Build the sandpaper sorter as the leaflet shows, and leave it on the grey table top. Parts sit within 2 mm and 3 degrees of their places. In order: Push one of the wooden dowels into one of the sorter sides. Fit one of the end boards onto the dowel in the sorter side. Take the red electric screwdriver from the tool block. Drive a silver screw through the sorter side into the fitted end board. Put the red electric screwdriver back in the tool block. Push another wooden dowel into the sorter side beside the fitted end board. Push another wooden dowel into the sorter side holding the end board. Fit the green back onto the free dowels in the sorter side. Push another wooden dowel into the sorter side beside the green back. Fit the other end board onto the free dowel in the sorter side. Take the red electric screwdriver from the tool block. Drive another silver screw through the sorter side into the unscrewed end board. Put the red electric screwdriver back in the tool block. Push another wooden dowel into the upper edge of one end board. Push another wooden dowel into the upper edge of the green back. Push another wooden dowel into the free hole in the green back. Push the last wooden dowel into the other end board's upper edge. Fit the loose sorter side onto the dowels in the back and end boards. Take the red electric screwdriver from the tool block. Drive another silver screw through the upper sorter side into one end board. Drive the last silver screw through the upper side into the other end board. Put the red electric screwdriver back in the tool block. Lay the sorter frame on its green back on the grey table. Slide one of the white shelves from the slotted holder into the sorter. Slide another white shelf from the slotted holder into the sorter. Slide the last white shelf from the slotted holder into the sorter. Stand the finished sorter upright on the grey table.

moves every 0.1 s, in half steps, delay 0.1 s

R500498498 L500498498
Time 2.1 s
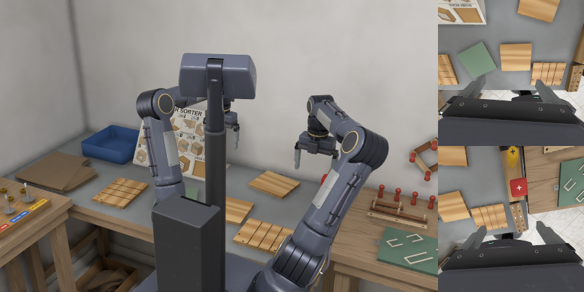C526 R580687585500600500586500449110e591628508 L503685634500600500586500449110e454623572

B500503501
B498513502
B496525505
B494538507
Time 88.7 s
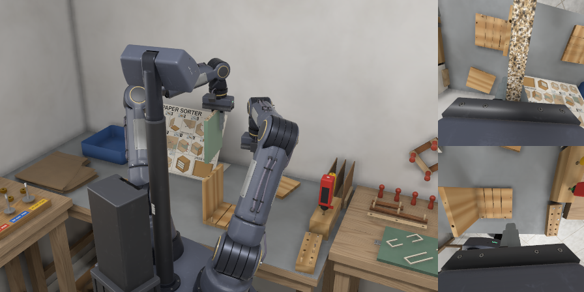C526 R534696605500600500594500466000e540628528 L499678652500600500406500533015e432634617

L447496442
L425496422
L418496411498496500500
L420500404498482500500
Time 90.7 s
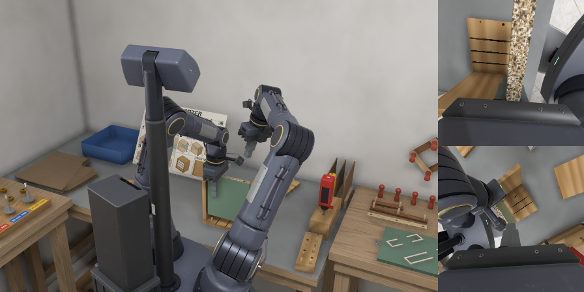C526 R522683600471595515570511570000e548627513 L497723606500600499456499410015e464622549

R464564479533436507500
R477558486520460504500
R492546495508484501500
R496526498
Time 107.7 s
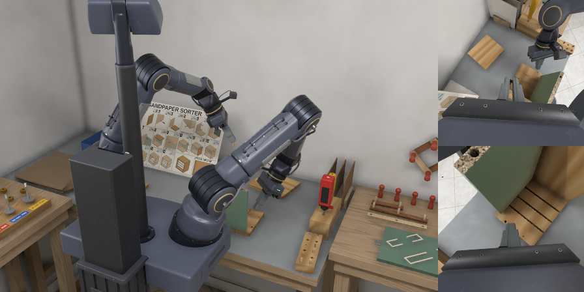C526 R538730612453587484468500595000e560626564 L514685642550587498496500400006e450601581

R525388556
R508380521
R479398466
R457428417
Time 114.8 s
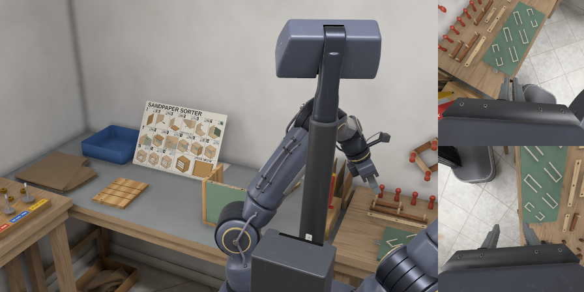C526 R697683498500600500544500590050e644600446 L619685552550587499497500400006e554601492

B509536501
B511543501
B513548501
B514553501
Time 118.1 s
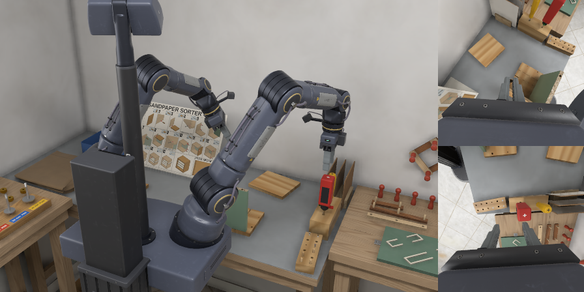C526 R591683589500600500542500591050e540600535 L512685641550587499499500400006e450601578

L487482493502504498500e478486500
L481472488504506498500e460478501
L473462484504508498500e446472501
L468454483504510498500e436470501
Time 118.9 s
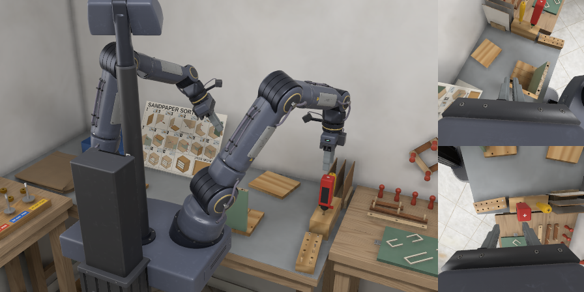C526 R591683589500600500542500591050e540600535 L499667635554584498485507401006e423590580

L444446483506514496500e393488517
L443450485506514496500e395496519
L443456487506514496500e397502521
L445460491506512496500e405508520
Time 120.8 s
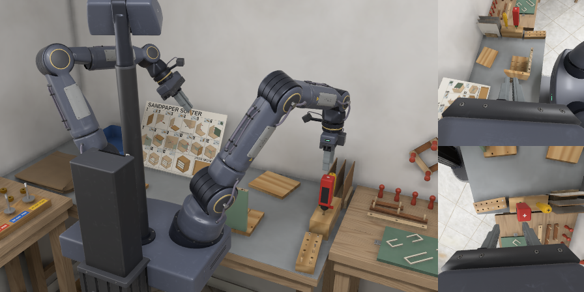C526 R591683589500600500542500591050e540600535 L475649631559581495467519407006e378594588

L496498498508506503500
L496498498510506503500
L498500498512508503500e495504506
L500500498512508503500
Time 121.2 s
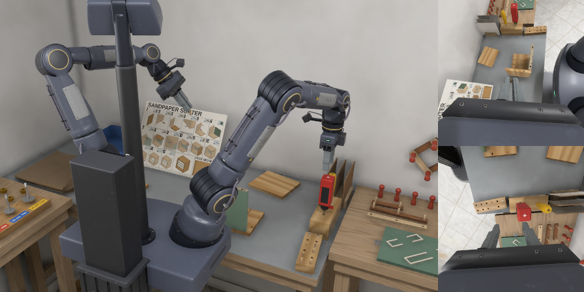C526 R591683589500600500542500591050e540600535 L475649631557582498463524410006e377594589

L502502498512510505500e501500508
L500504500512508505500
L504504498512510503500e502500504
L504504500510508503500e504500502
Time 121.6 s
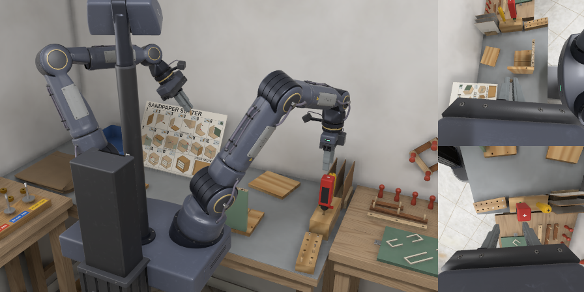C526 R591683589500600500542500591050e540600535 L476650632554584502456530415006e377594590

L504502498510508501500e499502510
L506502497510508501500e489510531
L508508499512510503500e484518552
L516514495516516503500e489522561
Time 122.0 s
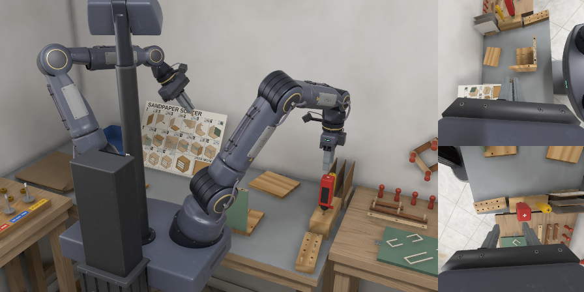C526 R591683589500600500542500591050e540600535 L477651632553584505451536421006e375596596

L522516494520518502500e499518554
L525516492520518502500
L525516490516516501500
L523516490514514501500
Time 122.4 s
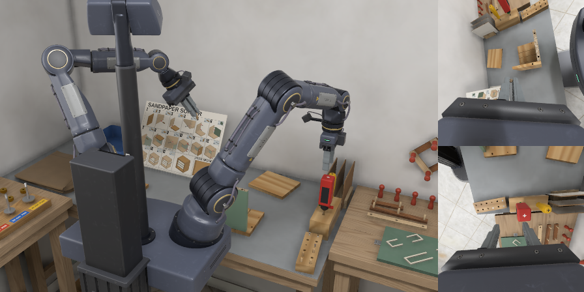C526 R591683589500600500542500591050e540600535 L482655631553585510440545433006e376599606

L519514490512512499500
L515510491510510499500e513500509
L511506493506508499500e510498503
L507504493504504500500e508498503
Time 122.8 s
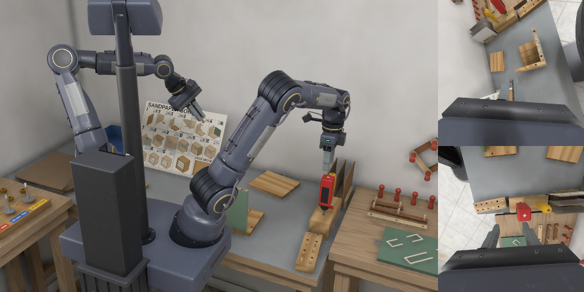C526 R591683589500600500542500591050e540600535 L487658629553584512435550443006e379599608

L502502496502502500500
hold
hold
L498498498
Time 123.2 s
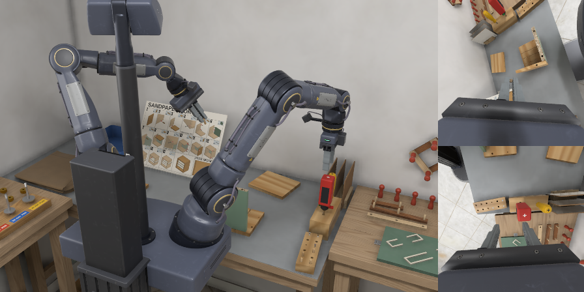C526 R591683589500600500542500591050e540600535 L488658629554584512434550444006e379599609

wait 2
L502496498500502500500
L508494499496504500500
L514492501494508503500e515510531
L520490502492512505500e525514540
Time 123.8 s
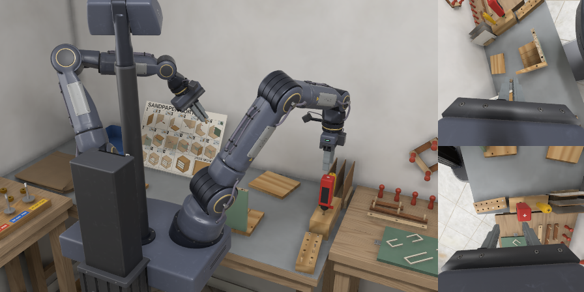C526 R591683589500600500542500591050e540600535 L490657629553584508432549445006e381601613

L530492499488516505500e536518551
L538496499485520507500e549524560
L548504496483524510500e568528566
L559514491483528511500e586532565
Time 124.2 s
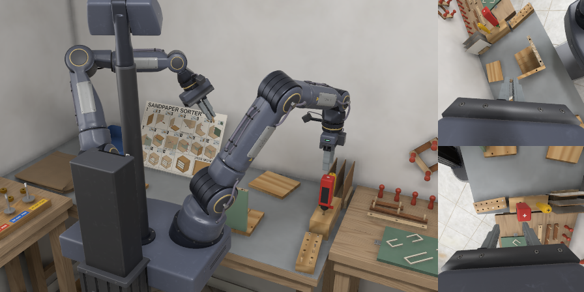C526 R591683589500600500542500591050e540600535 L500657629547588489420537453006e392606625

L565528482481532512500e599536558
L568540472481536514500e613540549
L569552464481538516500e621542536
L566560454483536517500e626544519
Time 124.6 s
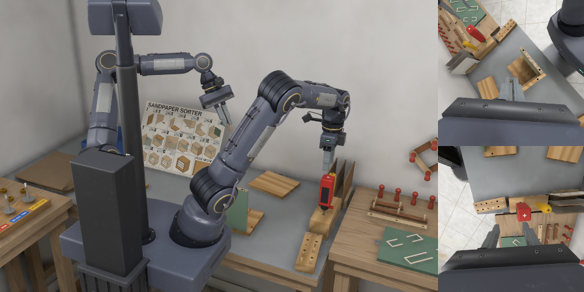C526 R591683589500600500542500591050e540600535 L515667623530589466406521472006e415614636

L560564447485536517500e623546506
L553566441487536517500e620546492
L543562444491532515500e605540481
L533560445493528515500e594538476
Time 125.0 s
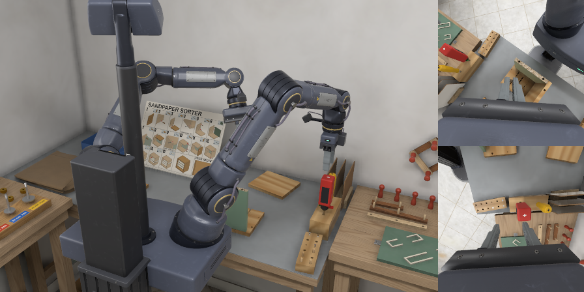C526 R591683589500600500542500591050e540600535 L525680612510588454401508494006e441623634

L524550452495524512500e576534475
L517540460497520510500e558528475
L512528471497514506500e544522480
L504516482498508502500
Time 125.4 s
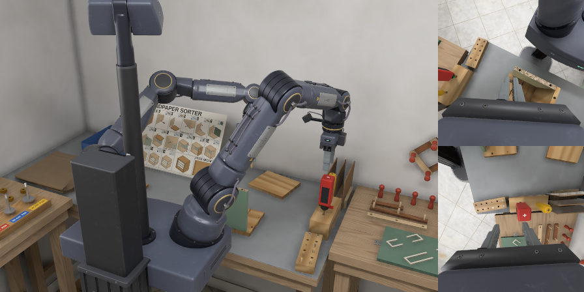C526 R591683589500600500542500591050e540600535 L530689603496587450400500509006e454629629

L499506492
hold
L498498498500500500500
hold
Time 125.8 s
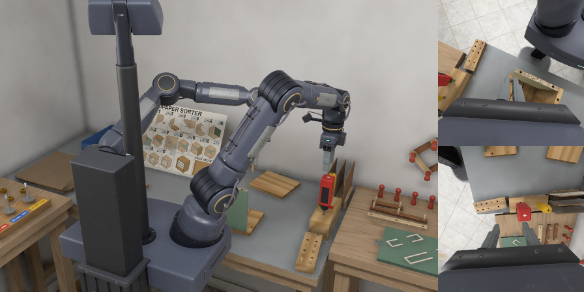C526 R591683589500600500542500591050e540600535 L530690603495587450400500510006e455630629

L498498502
L508500527
L523506554
L534524573500498500500
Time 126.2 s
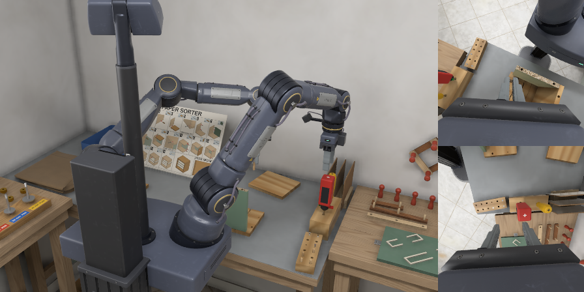C526 R591683589500600500542500591050e540600535 L533690608495587450401500510006e458633629

L539546579
L529576552500498500500
L511600517
L492608481502496500500
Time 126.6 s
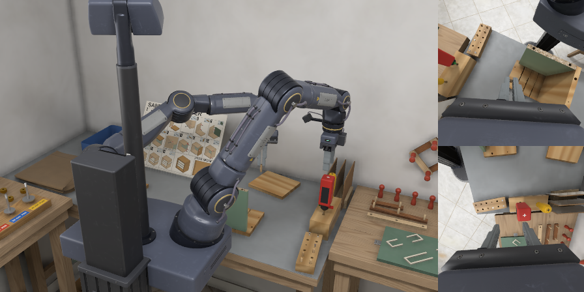C526 R592683589500600500542500591050e540600535 L539709619495586450400499509006e467648628

L480602456
L473596438
L470588432500498500500
L468580432
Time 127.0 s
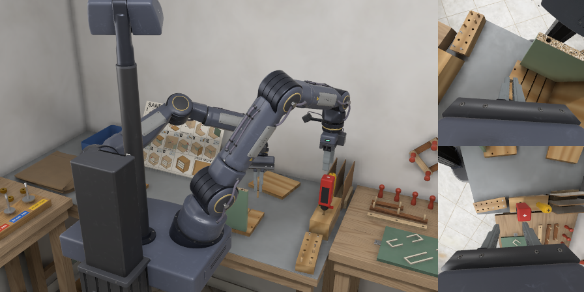C526 R591683589500600500542500591050e540600535 L534729606496587450400499507006e463650633

L471572438500498498500
L479558462
L489546483
L496524496
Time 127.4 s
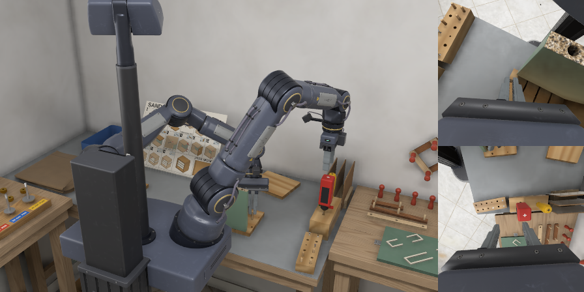C526 R591683589500600500542500591050e540600535 L531741599497587450400500506006e463653634

L498508498
hold
hold
L498510498
L500522498
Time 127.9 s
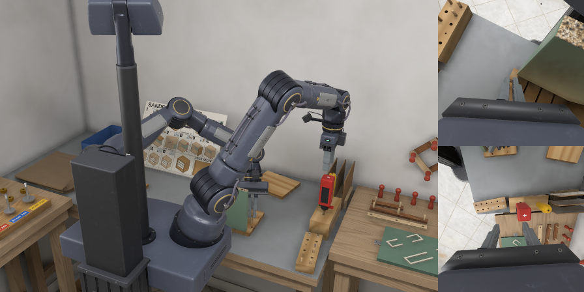C526 R591683589500600500542500591050e540600535 L531743599497587450400500506006e464654634

L500526498500498500500
L498522500
L496512500
hold
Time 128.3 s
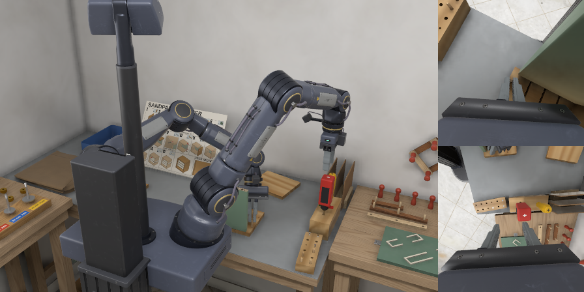C526 R591683589500600500542500591050e540600535 L531747599497586450400500505006e465657634

L498502498
hold
hold
L498508498
L496514500
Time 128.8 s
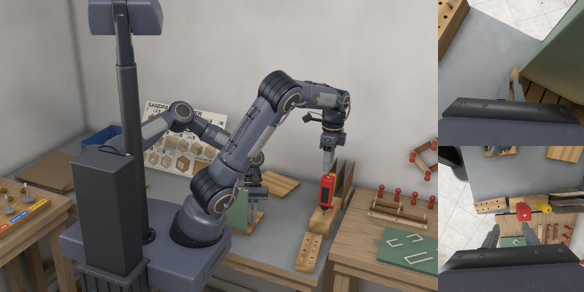C526 R591683589500600500542500591050e540600535 L531747599497586450400500505006e465658634

L496518500
L496520500
L496518500
hold
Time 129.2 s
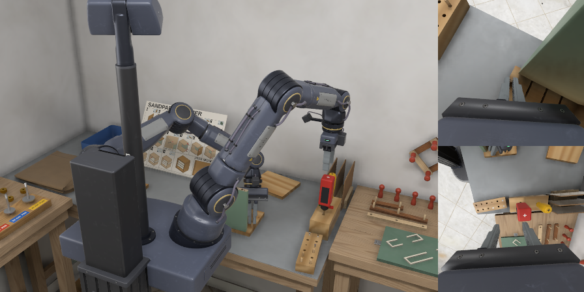C526 R591683589500600500542500591050e540600535 L531749599497586449400500505006e465659634

L496506500
L496500500504500502512
L496498500
hold
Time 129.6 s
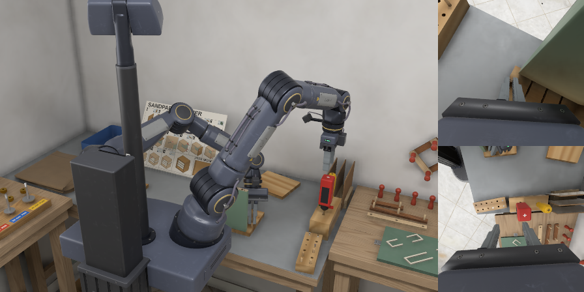C526 R592683589500600500542501591050e540600535 L531749599497586450400499505006e465658634

hold
L498492500
L500472502
L503448508
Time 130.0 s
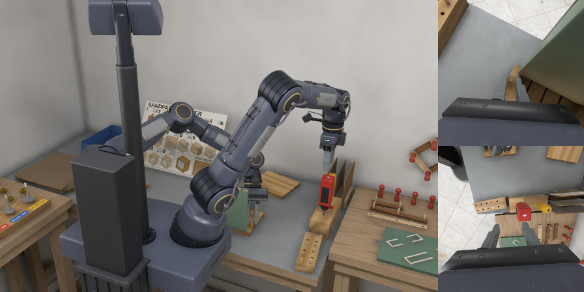C526 R591683589500600500542500591050e540600535 L531748600497587450400499505018e465657634

L513428533
L525418558
L532408570
L528402566
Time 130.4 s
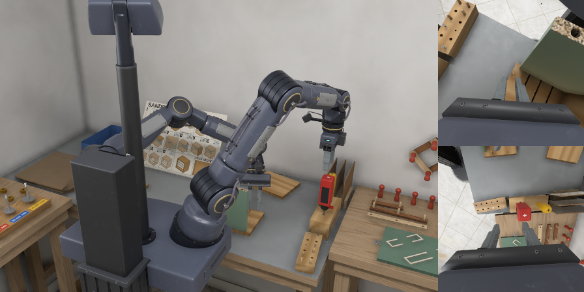C526 R591683589500600500542500591050e540600535 L535732608497587450400499505018e464652633

L523396552
L515388539
L503386508
L488390475
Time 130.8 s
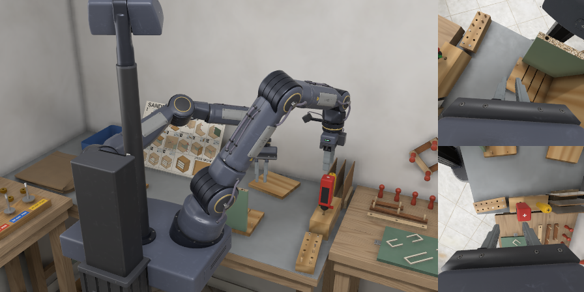C526 R591683589500600500542500591050e540600535 L540709619497587450400499505018e465646629

L471418438
L459444415
L459470419
L469488440
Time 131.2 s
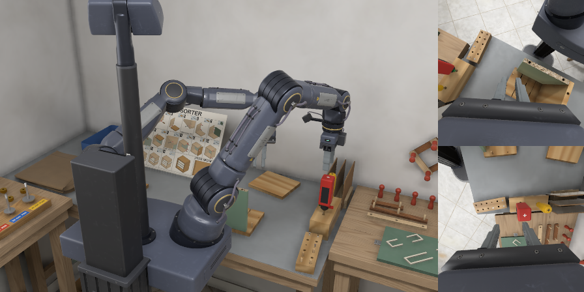C526 R591683589500600500542500591050e540600535 L533693603497587451400499505018e457631628

L483498467
L493498489
hold
hold
